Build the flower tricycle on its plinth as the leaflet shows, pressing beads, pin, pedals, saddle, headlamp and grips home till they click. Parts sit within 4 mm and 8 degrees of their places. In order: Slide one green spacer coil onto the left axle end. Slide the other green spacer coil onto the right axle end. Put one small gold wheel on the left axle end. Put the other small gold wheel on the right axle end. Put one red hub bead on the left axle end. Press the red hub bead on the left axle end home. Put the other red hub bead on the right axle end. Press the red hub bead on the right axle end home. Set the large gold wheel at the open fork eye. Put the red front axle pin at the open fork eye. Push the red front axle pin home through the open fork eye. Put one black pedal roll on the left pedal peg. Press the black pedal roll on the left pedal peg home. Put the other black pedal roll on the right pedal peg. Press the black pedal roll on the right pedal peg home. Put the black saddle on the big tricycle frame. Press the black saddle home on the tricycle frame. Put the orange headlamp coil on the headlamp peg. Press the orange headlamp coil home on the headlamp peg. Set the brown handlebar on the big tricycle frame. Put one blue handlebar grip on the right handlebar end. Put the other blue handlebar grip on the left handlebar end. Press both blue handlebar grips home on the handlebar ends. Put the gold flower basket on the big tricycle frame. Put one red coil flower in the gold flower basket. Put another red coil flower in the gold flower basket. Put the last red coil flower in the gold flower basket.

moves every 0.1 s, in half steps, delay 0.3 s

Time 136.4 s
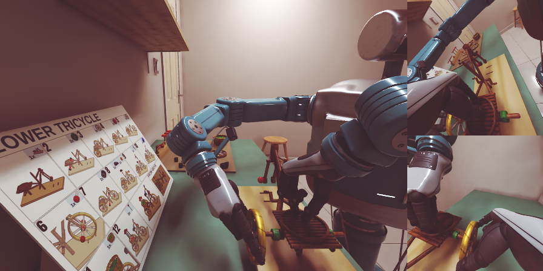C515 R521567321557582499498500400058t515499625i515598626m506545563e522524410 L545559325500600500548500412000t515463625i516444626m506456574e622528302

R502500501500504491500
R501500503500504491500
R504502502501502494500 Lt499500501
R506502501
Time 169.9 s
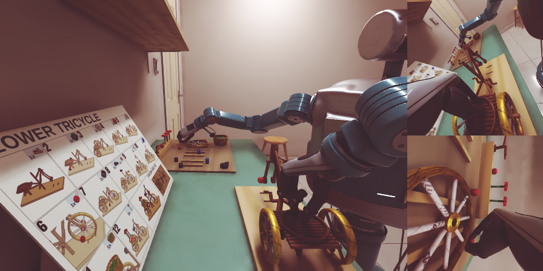C515 R472577506469571563410500456005t515532625i516561626m506544574e576554502 L545560325499600500548500413000t515462625i516443626m506456574e622529303

R499488497m500500497
R499474493501500498500t501513496m500500497
R500464487499500497500
R505458469496496494500i502486495m500500497e487490500
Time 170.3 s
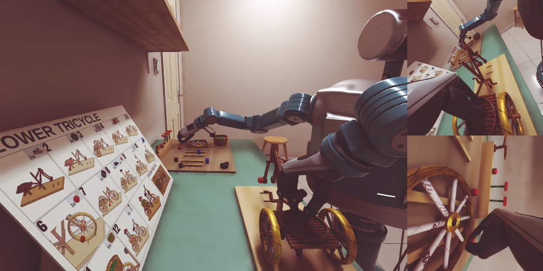C515 R472576506469571563410500456004t515533624i516561625m506544570e576554502 L545560325499600500548501412000t515463625i516444626m506456574e622529303

R512458450492492490500
R517460424487488485500 Li499496501
R521466406484484482500m500500497
R522472398482484481500e464484492
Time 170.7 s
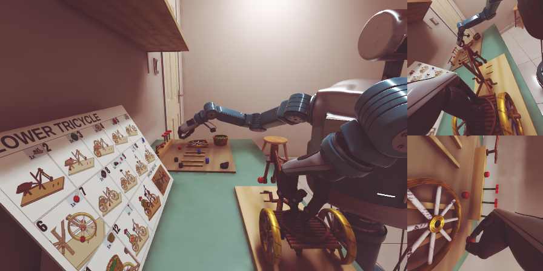C515 R473569503470572562411501455004t515533624i516561626m506544567e574552503 L545560325499600500548501412000t515463624i516444626m506456574e622529303

R523476396481484478500e460484491
R524478394480482477500e458480490
R525480393480480477500e456480486
R523482392480482477500e453480483
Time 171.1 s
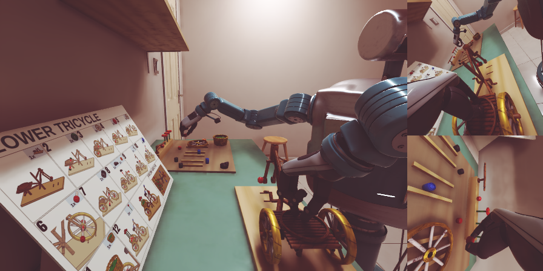C515 R478562485473581551416506446004t515533624i516560625m507544564e569548502 L545560325499600500548501412000t515463624i516444626m506456574e622529303

R520484393480482477500e452478480
R520486393480480477500 Li499495501
R520488393480480477500
R519490392478480477500 Lt501500500
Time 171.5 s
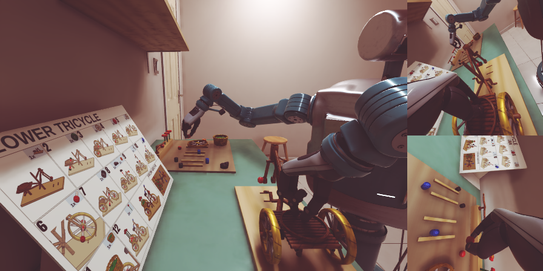C515 R484557462480591535425509434004t515533624i516560625m507544563e560543500 L545560325499600500548501412000t515463624i516444626m506456574e622529302

R517492391478480477500
R515494390480480477500
R515496390480480477500
R515498390478480477500
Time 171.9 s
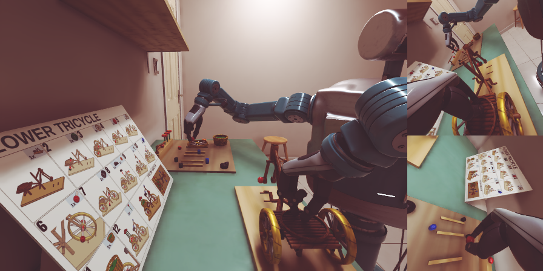C515 R489554436493598517439510421004t515533624i516560625m507544563e548535494 L545560325499600500548501412000t515463624i516444625m506456574e622529303

R515500390477480478500
R515502390479480479500
R513504389479480479500
R513506389479480479500
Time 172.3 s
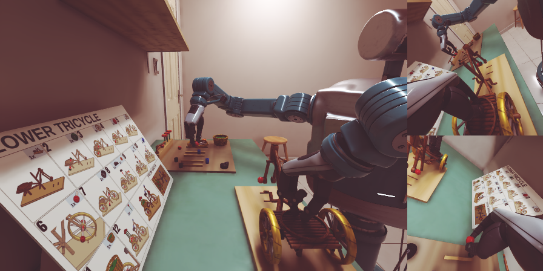C515 R493553416506600505451507413004t515533624i516560625m507544563e541528488 L545560325499600500548501412000t515463624i516444625m506456574e622529303

R514508388480480477500e458464437
R516510388480482477500e461468432
R515512390479482479500e462474423
R515514390479482479500e467484419 Lt501500501
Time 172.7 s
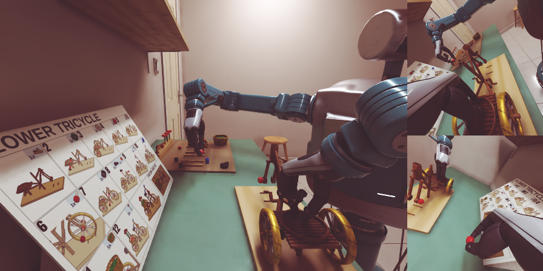C515 R498553392522597492465500406004t515533624i516560625m507544563e532520478 L545560325499600500548501412000t515463624i516444625m506456574e622529303

R516516388479482479500
R519518390479482479500
R519520390479482479500e475542405
R521522391481482480500e483562402
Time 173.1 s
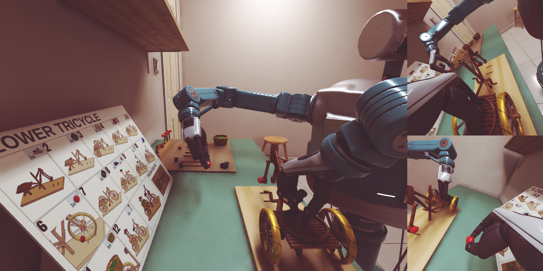C515 R502554369539591483478491403004t515533624i516560625m507544563e524514461 L545560325499600500548501412000t515463624i516444625m506456574e622529303

R523528392481484478500e491572395
R526530395481484480500e504574394 Lt501502500
R529534403482486481500e514576392
R532536420485488484500e522566413
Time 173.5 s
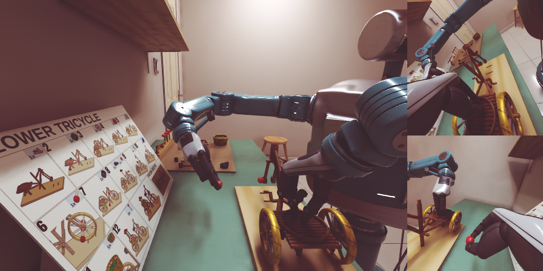C515 R508557346554581477490480403004t515533624i516560625m507544563e518521441 L545560325499600500548500412000t515462625i516443626m506456574e622529302

R536536441490492489500e521556439
R529528465494496493500
R520518485497498497500
R509510495
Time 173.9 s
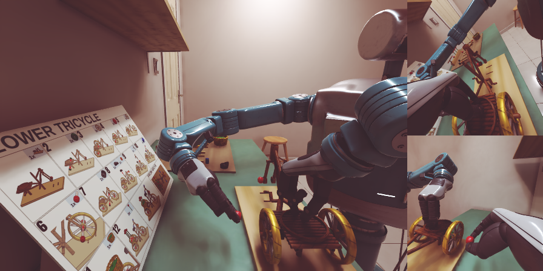C515 R515563326567569475497469405004t515533624i516560625m507544563e521536419 L545560325499600500548501412000t515463624i516444625m506456574e622529303

hold
hold
hold
hold
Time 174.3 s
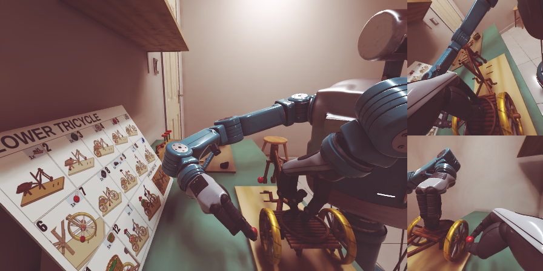C515 R520567321570567474498466406004t515533624i516560625m507544563e523542415 L545560325499600500548501412000t515463624i516444625m506456574e622529303

hold
hold
hold
hold
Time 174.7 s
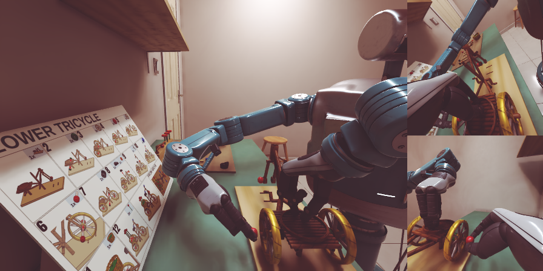C515 R520567321570567474498466406004t515533624i516560625m507544563e523542415 L545560325499600500548501412000t515463624i516444625m506456574e622529303

R497504497
hold
R496504498
R496504498
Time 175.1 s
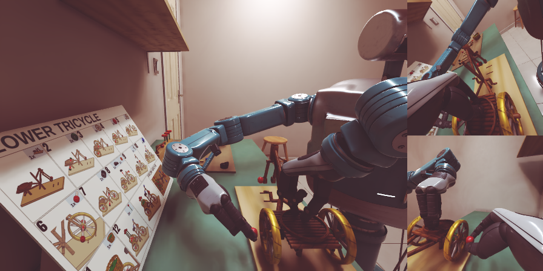C515 R520567321570567474498466406004t515533624i516560625m507544563e523542415 L545560325499600500548501412000t515463624i516444625m506456574e622529303

hold
hold
hold
Lt501501501
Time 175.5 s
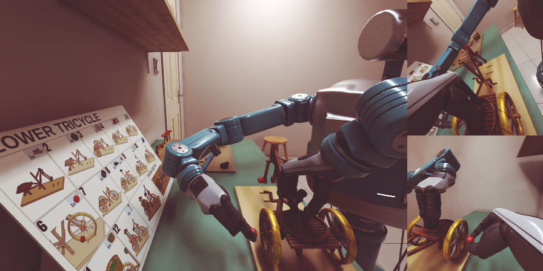C515 R520567321570567474498466406004t515533624i516560625m507544563e523542415 L545560325499600500548501412000t515463624i516444625m506456574e622529303

R499504497 Li499495502
R501504498501500498500e502510501
R503504497e503514503
R505504498e503512503
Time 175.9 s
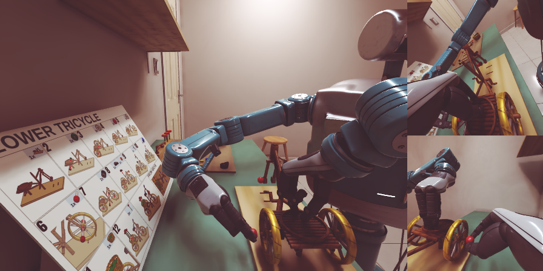C515 R520567321570567474498466406004t515533624i516560625m507544563e523542415 L545560325499600500548501412000t515463624i516444625m506456574e622529303

R505502498
R505502498
R503504497 Li499494501
R503504499
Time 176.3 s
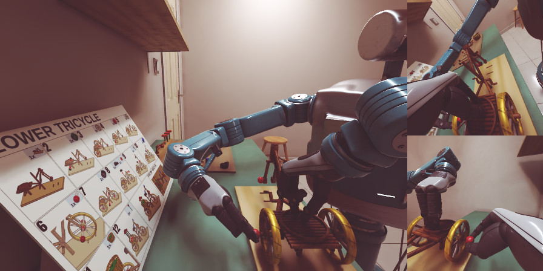C515 R521567321570566474498466406004t515533624i516560625m507544563e523544415 L545560325499600501548501412000t515463625i516444626m506456574e622529303

hold
Lt501502500
hold
Li499494501
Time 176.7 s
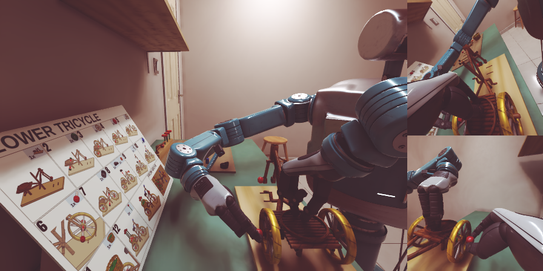C515 R523567321570566474498466406004t515533624i516560625m507544563e523544416 L545560325499600501548501412000t515462625i516444626m506456574e622529303

hold
hold
Li499494501
hold
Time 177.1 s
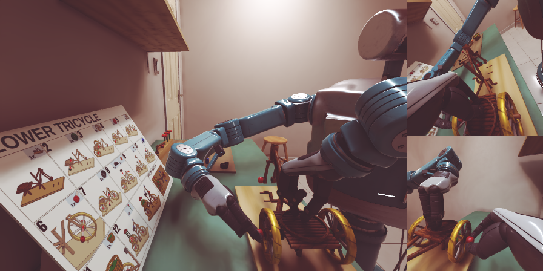C515 R523567321570566474498466406004t515533624i516560625m507544563e523544416 L545560325499600501548501412000t515463624i516444625m506456574e622529303

Rt502513496m500501499
hold
R501504498
R503504497
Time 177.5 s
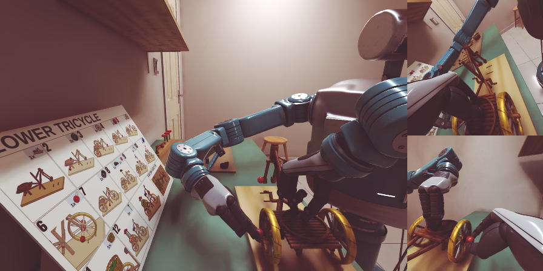C515 R523567321570566474498466406004t515533624i516560625m507544563e523544416 L545560325499600500548501412000t515463624i516443625m506456574e622529303

R503502497 Li499495502
R501502498
hold
hold
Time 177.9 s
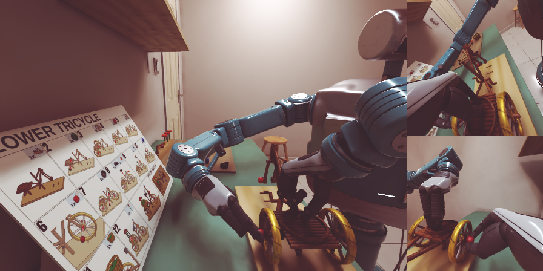C515 R524567321570566475498466406005t516533624i516560625m507545562e523544417 L545560325499600500548501412000t515463624i516443625m506456574e622529303

hold
Rt501511497i502489497
Rt501505499i501495499
Rt500499500i500501500 Lt501501501
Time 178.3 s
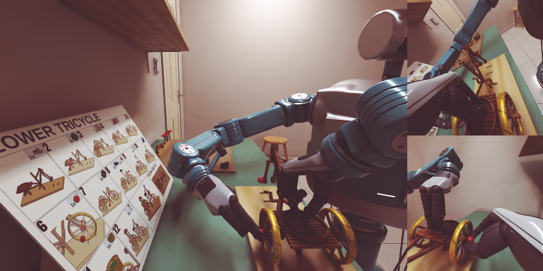C515 R524567321570566474498466406005t516533624i516560625m507545562e523544417 L545560325499600501548501412000t515463624i516444625m506456574e622529303

Rt500499500
Rt500498500i500502500
Rt500498500
Rt500496500i499504500
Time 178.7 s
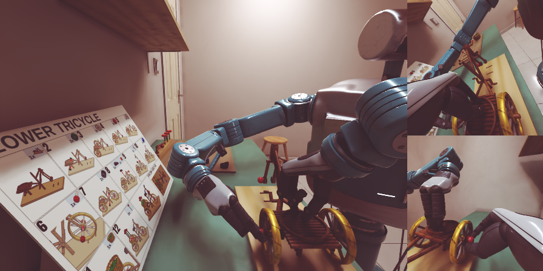C515 R524567321570566474498466406006t516532625i516561626m507545562e523544417 L545560325499600501548501412000t515463624i516444625m506456574e622529303

Rt500497500m500500501
Rm500499505
Rm500499504
Rm500499507
